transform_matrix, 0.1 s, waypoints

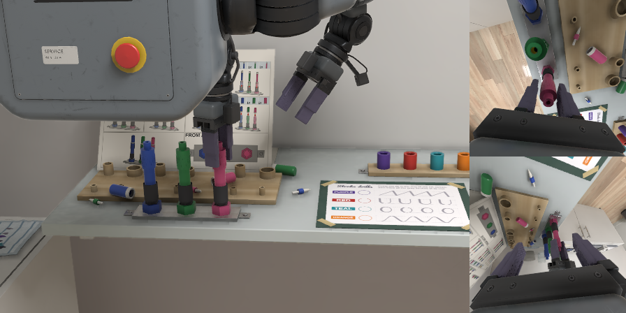R 467 -215 199, -29 54 -79, -88 -48 0, 94. L 363 -75 128, 1 0 -100, 93 -37 1, 38. Base. Camera -1018 -364 621, 93 17 -33, 17 -98 -4
right matrix: 0.377 -0.879 -0.291 0.467 -0.692 -0.476 0.543 -0.215 -0.616 -0.004 -0.788 0.199; gripper: 0.094
left matrix: 0.370 0.929 0.005 0.363 0.929 -0.370 0.000 -0.075 0.002 0.005 -1.000 0.128; gripper: 0.038
base: 0.000 0.000 0.000

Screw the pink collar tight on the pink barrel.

right matrix: 0.377 -0.879 -0.291 0.466 -0.692 -0.476 0.543 -0.214 -0.616 -0.003 -0.788 0.200
left matrix: -0.217 0.976 0.005 0.362 0.976 0.217 0.003 -0.074 0.002 0.006 -1.000 0.128
